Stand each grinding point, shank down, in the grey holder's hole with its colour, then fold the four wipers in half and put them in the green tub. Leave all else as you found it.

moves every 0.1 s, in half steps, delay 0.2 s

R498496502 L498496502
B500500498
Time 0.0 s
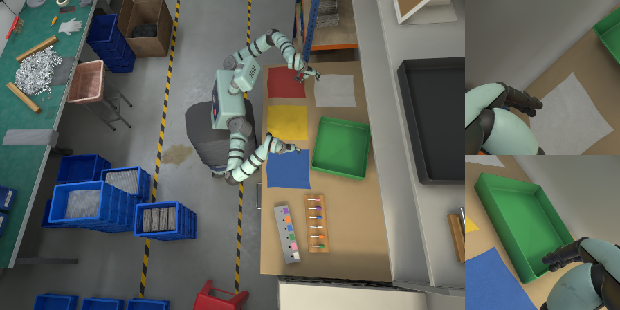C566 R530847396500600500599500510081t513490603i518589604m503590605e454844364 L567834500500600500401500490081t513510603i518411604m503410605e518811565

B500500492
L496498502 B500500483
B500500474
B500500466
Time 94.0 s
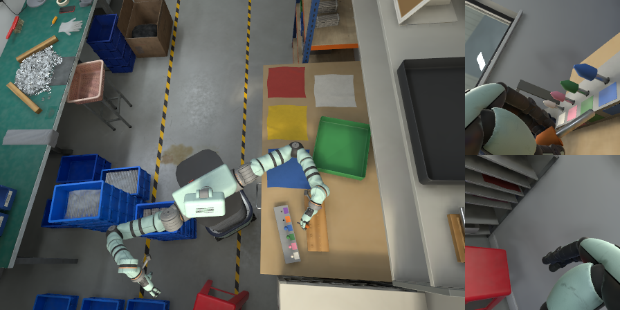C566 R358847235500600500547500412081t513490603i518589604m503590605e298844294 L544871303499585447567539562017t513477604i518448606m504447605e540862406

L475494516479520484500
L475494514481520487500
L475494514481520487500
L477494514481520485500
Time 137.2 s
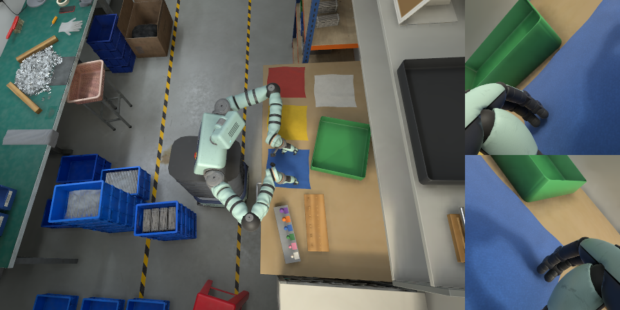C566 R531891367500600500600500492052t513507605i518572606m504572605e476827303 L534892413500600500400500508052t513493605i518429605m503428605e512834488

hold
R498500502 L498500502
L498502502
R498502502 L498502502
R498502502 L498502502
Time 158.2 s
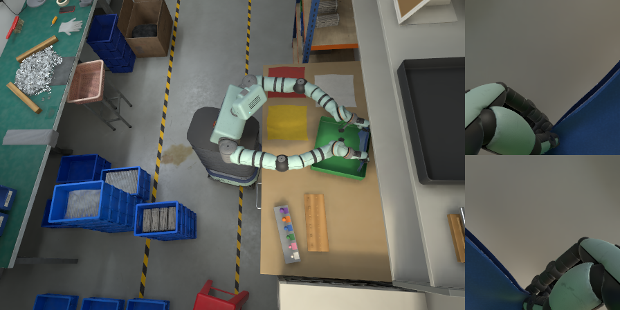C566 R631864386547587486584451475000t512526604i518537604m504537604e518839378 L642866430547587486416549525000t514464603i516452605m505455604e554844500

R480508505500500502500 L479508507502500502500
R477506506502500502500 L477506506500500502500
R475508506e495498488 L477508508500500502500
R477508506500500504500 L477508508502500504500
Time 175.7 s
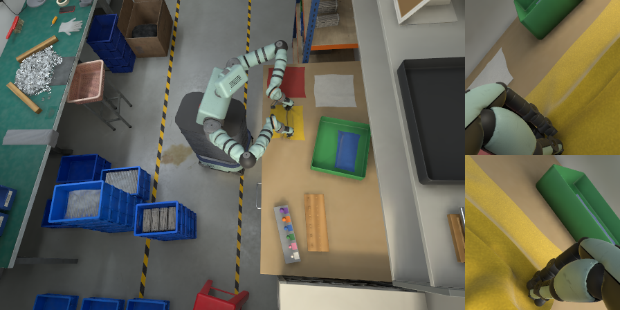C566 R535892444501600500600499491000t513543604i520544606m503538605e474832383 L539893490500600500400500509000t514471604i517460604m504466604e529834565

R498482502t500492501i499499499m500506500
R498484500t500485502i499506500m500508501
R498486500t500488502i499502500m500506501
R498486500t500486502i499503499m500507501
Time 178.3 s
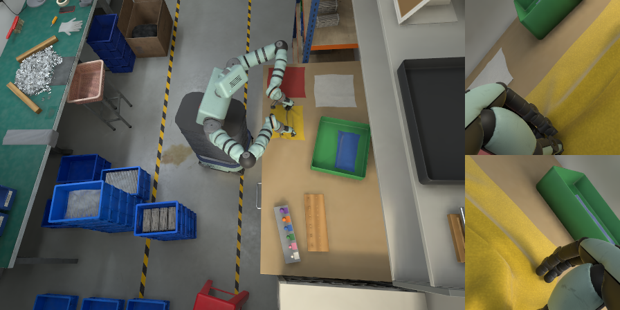C566 R534892444500600500600500491046t513510605i518569605m504570605e474832383 L539893490500600500400500509000t514471604i517460604m504466604e529834565

hold
Rt500498500
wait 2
Rt500497500
hold
R498502502
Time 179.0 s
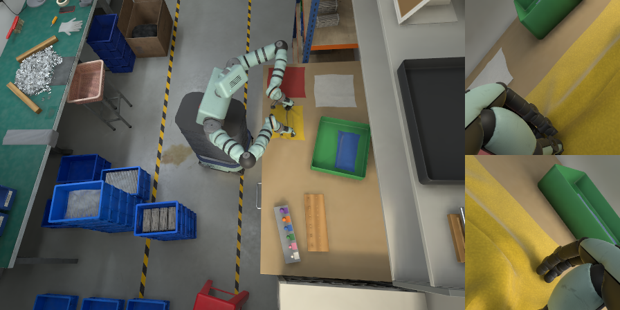C566 R534893444500600500600500491048t513510604i518570605m503570605e474832383 L539893490500600500400500509000t514471604i517460604m504466604e529834565

hold
R498502500t500497500
hold
Rt500496500
Rt500501500i500497500m500497500
Rt500504500i500495500m500495500
R498504500t500505500i500495500
Ri500495500m500495500
R498502500i500495500m500495500
Rt500505500i500495500m500495500
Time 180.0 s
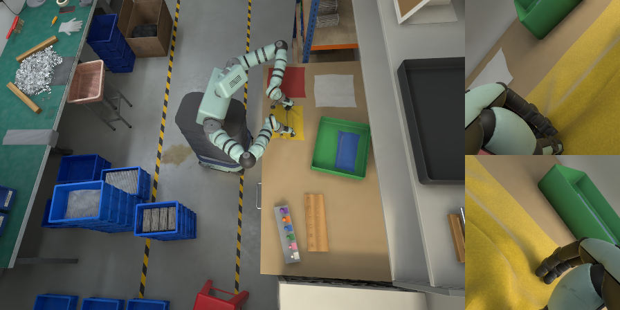C566 R534893444500600500600500491043t513510604i518565605m504567605e474832383 L539893490500600500400500509000t514471604i517460604m504466604e529834565

Rt500499500i500495500m500495500
Rt500500499i500495500m500495500
Rt500501500i500495500m500495500
R498504500t500501500i500494500m500495500
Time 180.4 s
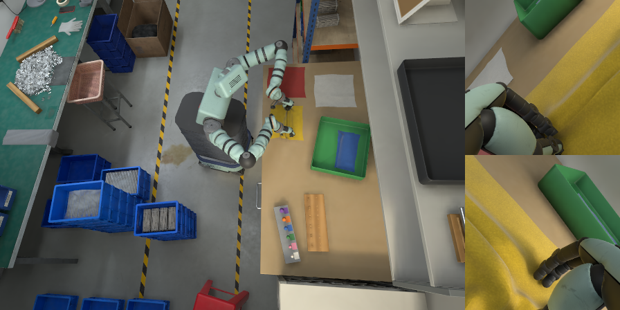C566 R534893444500600500600500491038t513510604i518560605m504561605e474832383 L539893490500600500400500509000t514471604i517460604m504466604e529835565

Rm500495500
Ri500498499m500495500
R496502502m500495500
Rm500495500
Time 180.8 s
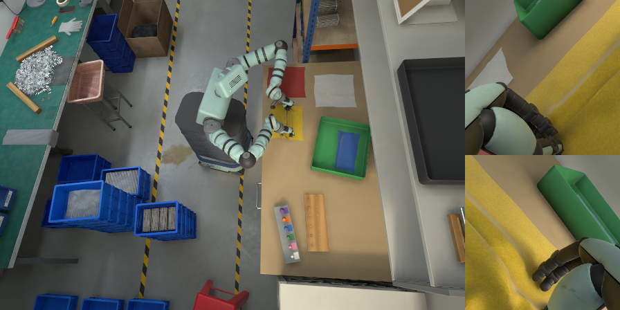C566 R534893444501600500600499491034t513510604i518559606m504556605e474832383 L539893490500600500400500509000t514471604i517460604m504466604e529834565

R498504500m500495500
Ri500501500m500495500
R498502500m500495500
Rm500495500
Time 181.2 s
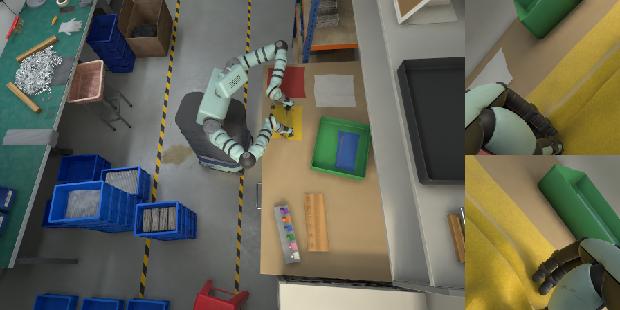C566 R534893444501600500600499491031t513511604i518557605m504550605e474832383 L539893490500600500400500509000t514471604i517460604m504466604e529834565

Ri500501500m500495500
R498504500m500495500
Rm500495500
Ri500501500m500495500
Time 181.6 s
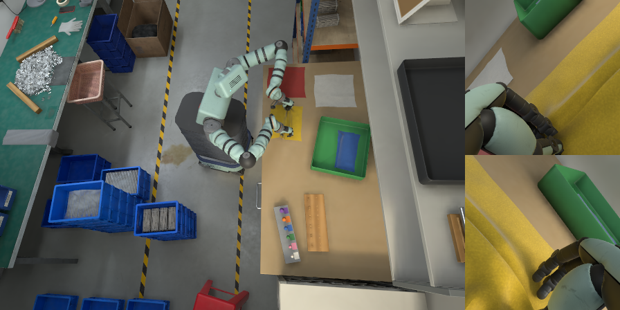C566 R534893444501600500600499491029t513511604i518558605m504545605e474832383 L539893490500600500400500509000t514471604i517460604m504466604e529834565

Rm500495500
Rt500509500i500498500m500499500
Rt501522496i499489497m500496497
Rt503534491i499481494m501492495
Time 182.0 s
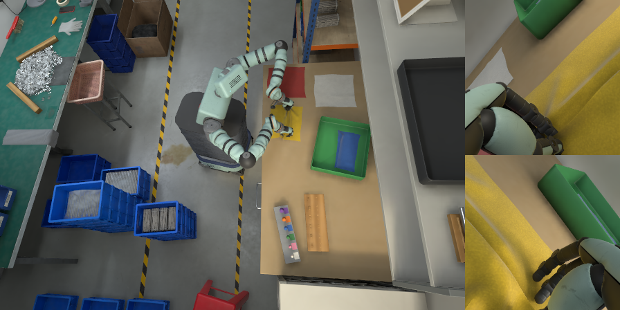C566 R534893444500600500600499491026t513510604i518559605m504540605e474832383 L539893490500600500400500509000t514471604i517460604m504466604e529834565

R500502500t504535488i499481493m501490494
Rt503524490i500486495m501491496
R498500502i500489496
Rt502523490i499489496
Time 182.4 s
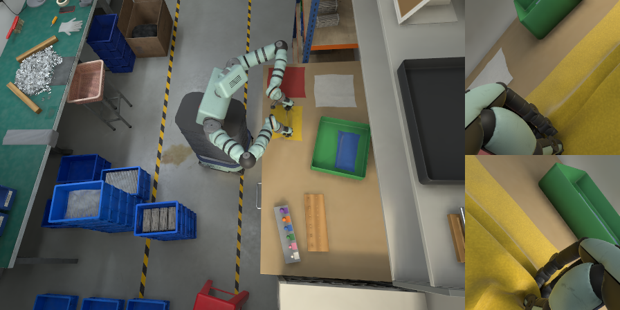C566 R534893444500600500600500491000t514530602i517544601m503537603e474832383 L539893490500600500400500509000t514471604i517460604m504465604e529834565

Rt502524489i498488495
Rt502525488i499487494
Rt502525488i501487494
Ri500487493m501490494
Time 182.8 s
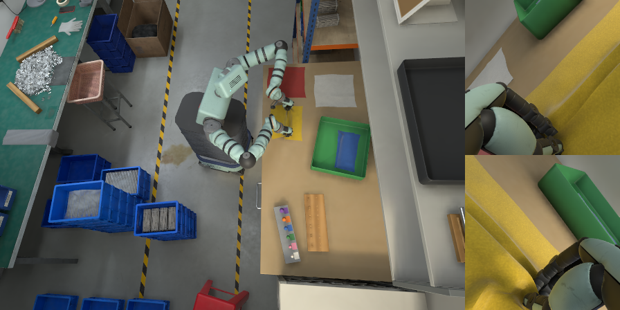C566 R534893444501600499600499491000t514530602i516543602m504537604e474832383 L539893490500600500400500509000t514471604i517460604m504466604e529834565

Rt502526487
Ri501486493
hold
hold
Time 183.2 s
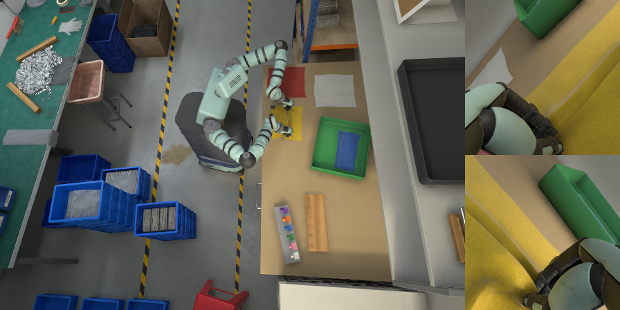C566 R534893444501600499600499491000t514530602i516543603m503537604e474832383 L539893490500600500400500509000t514471604i517460604m504466604e529834565

R498498500 L498496500
R498492500 L498492500
R498482500 L498482500
R498472502t502527487 L498470502
R498464502 L498462502
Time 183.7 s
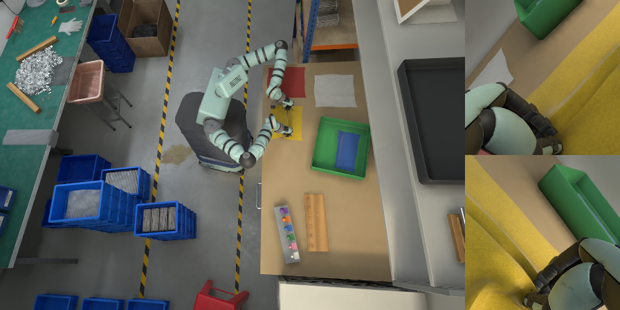C566 R534891444500600500600500491000t514530603i516542603m503537604e473831383 L539891490500600500400500509000t514471604i517460604m504466604e529833565

R498460500i500486493 L498460500
R498458500 L498458500
R498458502 L498460500
R498458502i499485492 L498460500
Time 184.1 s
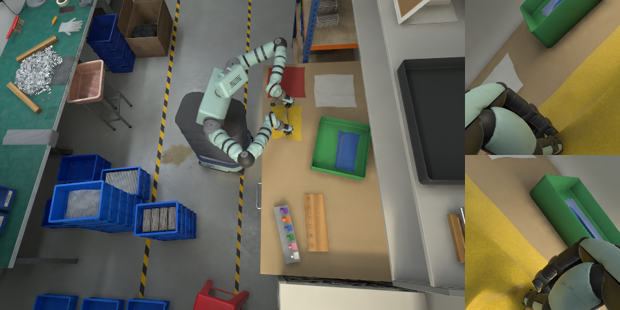C566 R534883444501600500600499491000t515530603i518542603m503537605e472827383 L539883490500600500400500509000t514471604i517460604m504466604e527828566

R498460500i498485492 L498458500t503468484i498519489
R498460500 L498458502
R498458502 L498458502
R498458502 L498460500
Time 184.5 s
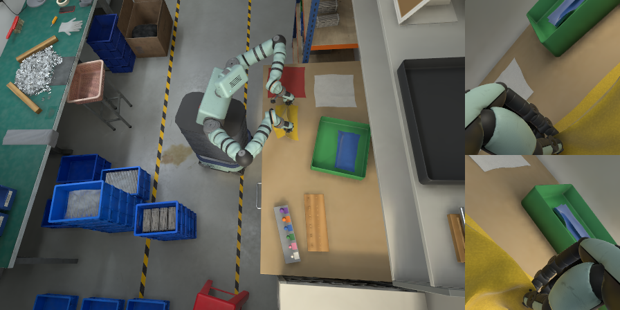C566 R534875444500600500600500491000t515530603i518542603m503537605e470823383 L539874490500600500400500509000t515471604i518459605m504465604e525823567

R498460500 L498460500
R498460500 L498458500
R500458500 L498458500
R500458502 L498460500
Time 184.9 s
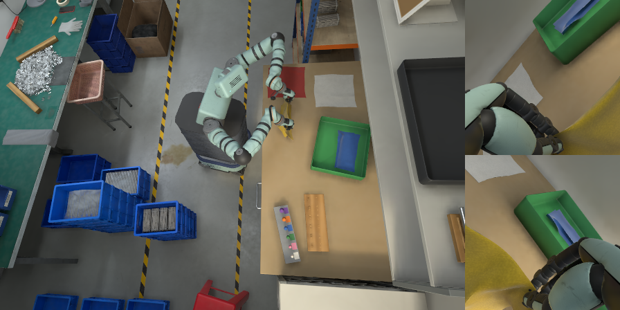C566 R534866444500600500600500491000t515530603i518542603m503537605e468819384 L539866490500600500400500509000t515471604i518459605m504465604e523819567

R498458502 L498460502
R498460500 L498458502
R498460500 L498458500
R498458500 L498460500
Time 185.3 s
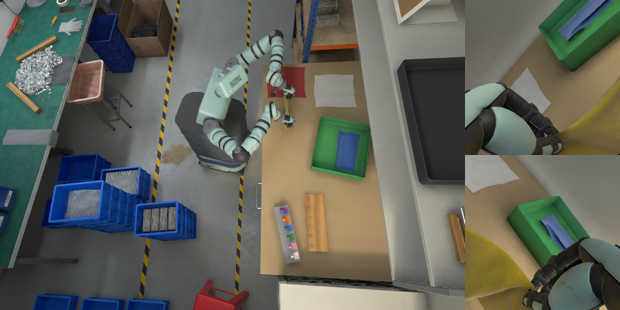C566 R534857444500600500600500491000t515530603i518542603m503537605e467815385 L539857490500600500400500509000t515470604i518459605m504466604e521814567

R498458502 L498460500
R498464502 L498464502
R498468500 L498468502
R498476500 L498476500
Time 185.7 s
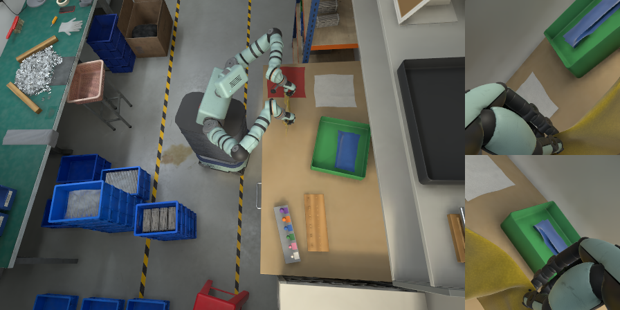C566 R534849444500600500600500491000t515530603i518542603m503537605e466812386 L539849490500600500400500509000t515470604i518459605m504466604e519811567

R498486502 L496486500
R498492500 L498492500
R498496500
hold
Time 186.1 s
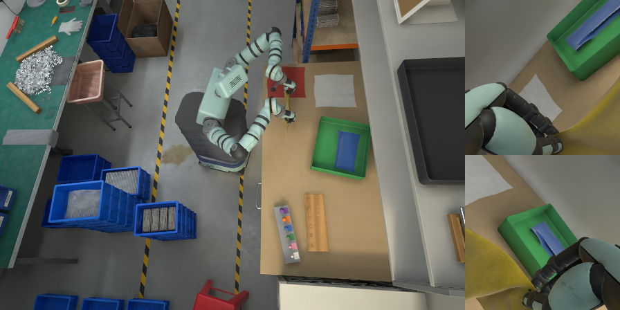C566 R534846444500600500600500491000t515530603i518542603m503537605e465811387 L539846490500600500400500509000t515470604i518459605m504466604e518809567

hold
hold
hold
hold
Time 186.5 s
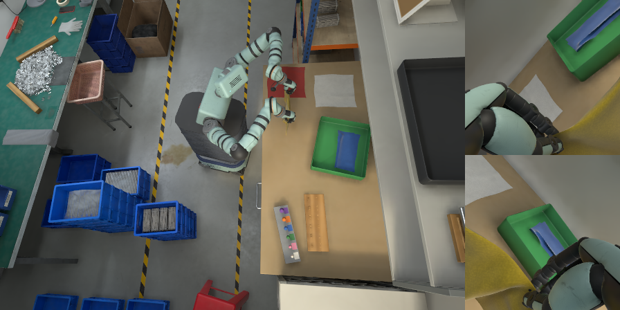C566 R534846444500600500600500491000t515530603i518542603m503537605e465811387 L539846490500600500400500509000t515470604i518459605m504466604e518809567

hold
hold
hold
hold
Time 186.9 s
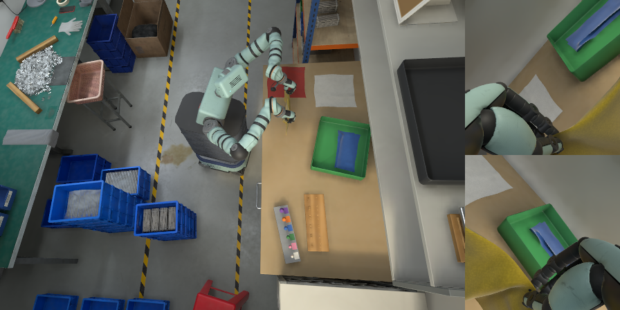C566 R534846444500600500600500491000t515530603i518542603m503537605e465811387 L539846490500600500400500509000t515470604i518459605m504466604e518809567

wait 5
B506495500
B516487500
R502500494502500502500 B527478500
B536470499
L503500490502500500500 B542466499
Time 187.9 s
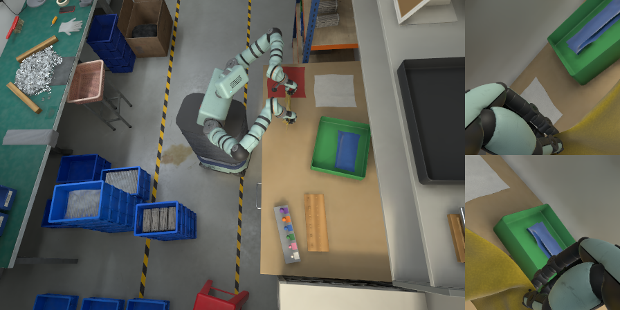C566 R538845439500600499600500491000t515530603i518542603m503537605e470811380 L543845484500600499400500509000t515470604i518459605m504466604e523810560

B543465499
R494494504 B540468499
B533473500
B523481500
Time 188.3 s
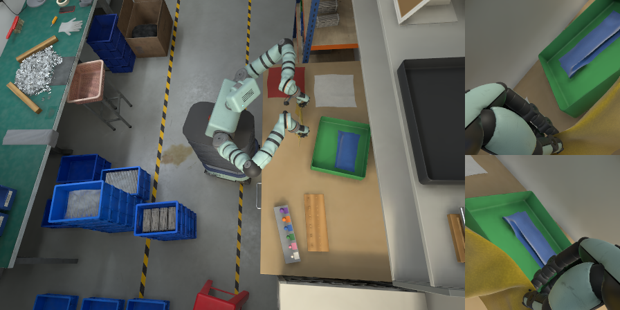C566 R552847416499600500600501491000t515530603i518542603m503537605e483811360 L558846462500600501400500509000t515470604i518459605m504466604e536809540

B511491499
hold
hold
hold
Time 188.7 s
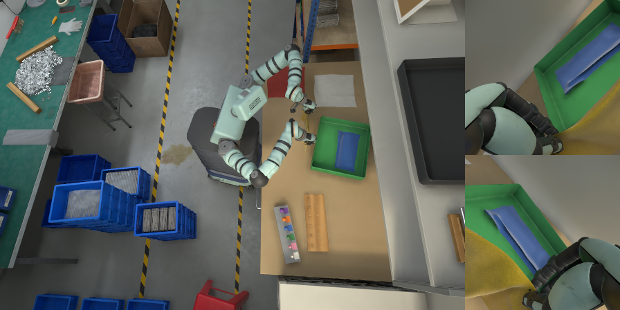C566 R556846410500600500600500490000t515530603i518542603m503537605e487810353 L562846456500600500400500509000t515470604i518459605m504466604e541809534

L502502496
hold
Li498520489
hold
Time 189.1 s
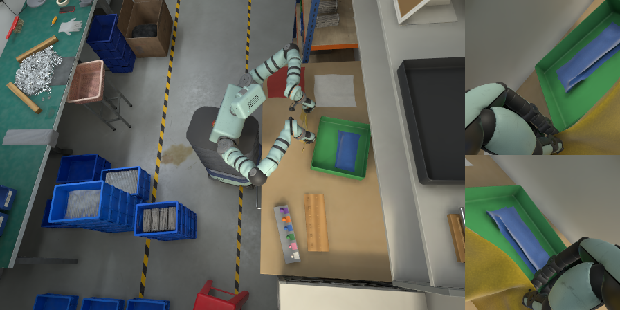C566 R556846410499600500600501490000t515530603i518542603m503537605e487811354 L562846456500600500400500509000t515470604i518459605m504466604e541809533

hold
hold
hold
hold
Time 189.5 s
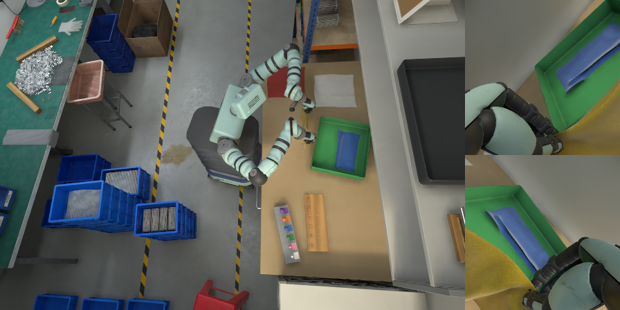C566 R556846411500600500600500490000t515530603i518542603m503537605e487811354 L562846456500600500400500509000t515470604i517459605m504466603e541809533

hold
hold
Li498521488
hold
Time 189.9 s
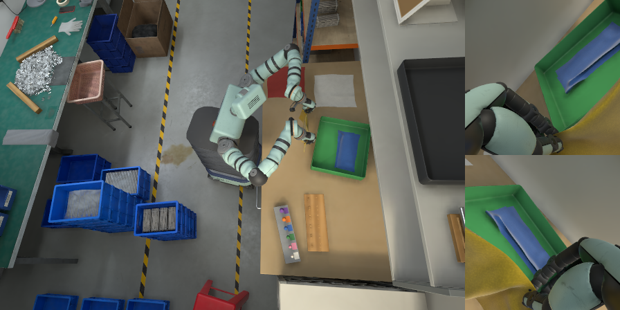C566 R556846411500600500600500490000t515530603i518542603m503537605e487811354 L562846456500600500400500509000t515470604i517459605m504466603e541809533

hold
hold
hold
hold
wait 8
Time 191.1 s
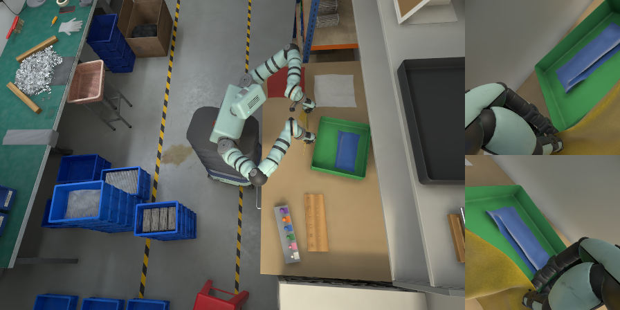C566 R556846411500600500600500490000t515530603i518542603m503537605e487811354 L562846456500600500400500509000t516470604i518458605m504466603e541809533

hold
hold
hold
hold
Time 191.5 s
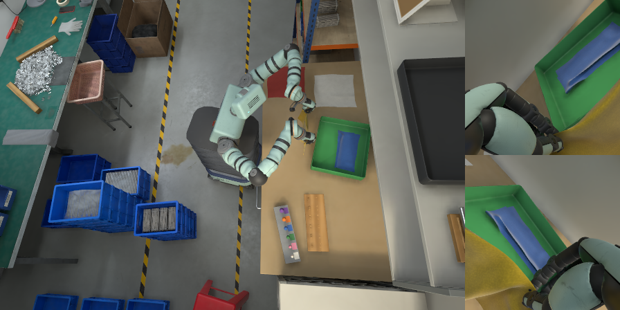C566 R556846411500600500600500490000t515530603i518542603m503537605e487811354 L562846456500600500400500509000t516469604i518458605m504467603e541809533

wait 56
R500496500500502500500 L502496500
R506496496500504500500 L508496497500502500500
R513494493500506500500 L517496493500506500500
R519494489500508500500 L525494490500508500500
R525492488500512498500 L533494488500510500500
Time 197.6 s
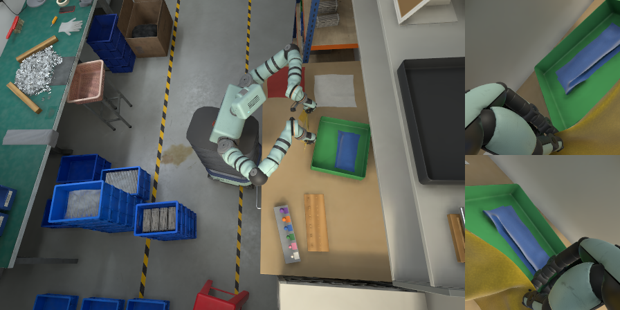C566 R558846410499600500599501488000t515530603i518542603m503537605e488811354 L564845455500600500401500511000t516469604i518458605m504467603e542810533

R527490486500514498500 L537494487500512500500
R529490484498514500500 L539492487498512498500
R529494484498512500500 L539492487498510498500
R527498486500510498500 L537494487500510500500
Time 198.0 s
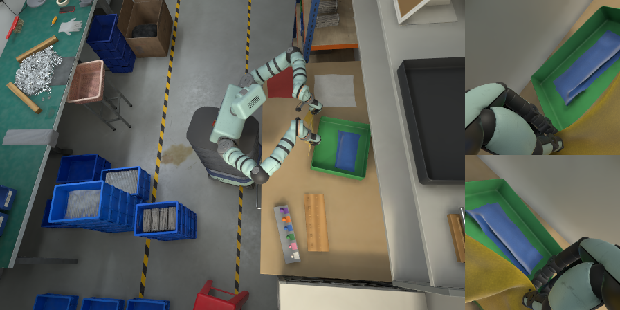C566 R565844406499600500598501478000t515530603i518542603m503537605e491810357 L572844452500600500402500520000t516469604i518458605m504467603e545815531

R527502488500508498500 L537496485500510500500
R529506488 L537500487500508498500
R529512490 L535506488500506498500
R525516494 L535510490
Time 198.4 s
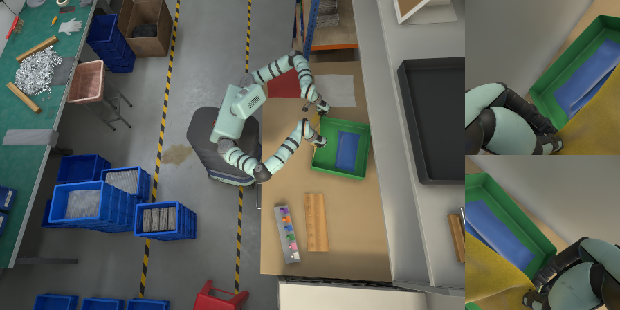C566 R571845403500600500596500472000t515530603i518542603m503537605e494812359 L581844449499600501404499527000t516469604i518459605m504467603e547818527

R518518495 L531516490
R510524497 L525522492
R504526498 L516528495
R498530500 L504534498
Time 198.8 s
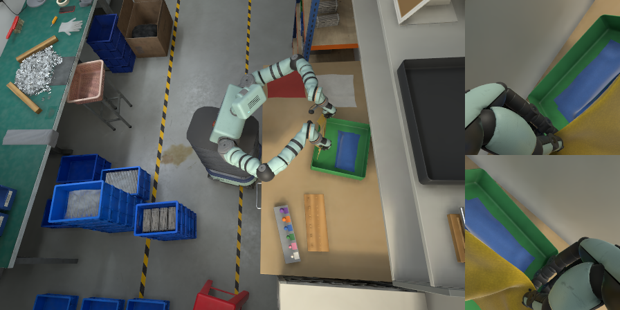C566 R576850402500600500596500472000t515530603i518542603m503537605e497815359 L589849447500600501404500528000t516469604i518458605m504467603e550823524

R492532503 L496536502
R490526503 L492532503498500500500
R490522503 L490528503
R492514501 L490518503
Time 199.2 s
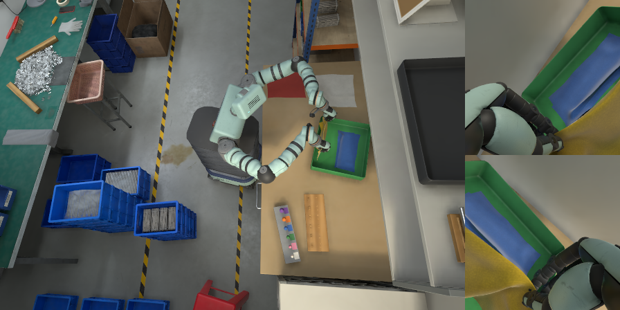C566 R576858402500600500596500472000t515530603i518542603m503537605e497818358 L589857446500600500404500528000t516469604i518458605m504467603e551827525

R494508502 L492510501
hold
L498498502
hold
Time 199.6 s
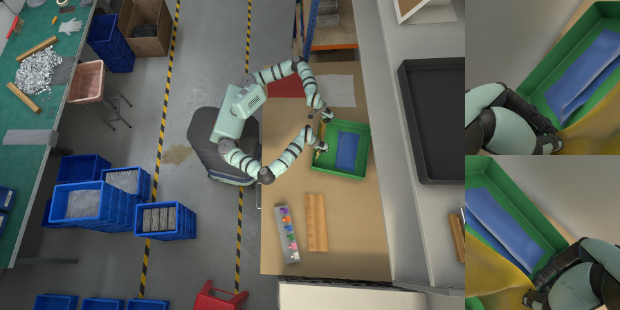C566 R575860402500600500596500472000t515530603i518542603m503537605e497819357 L588860447500600500404500528000t516469604i518458605m504467603e551828526

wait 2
R498498500 L500498500
R500502500 L502502498
R506506498500502502500 L504506498
R510508497 L508508497502500502500
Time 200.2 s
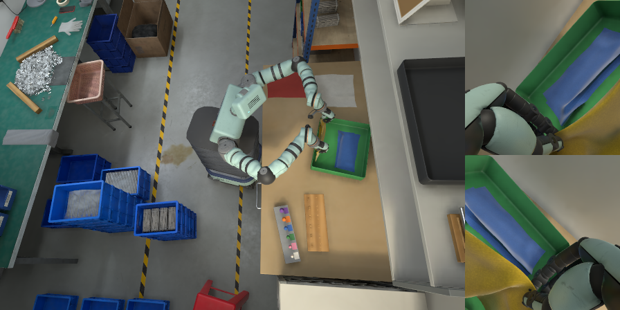C566 R575861402500600500596500472000t515530603i518542603m503537605e497819357 L589861447500600500404500528000t516469604i518458605m504467603e551829526

R512512497502500502500 L514510497
R514514495 L516514495500500502500
R518512495500500502500 L516514495500500502500
R518510495500500502500 L516510495502500502500
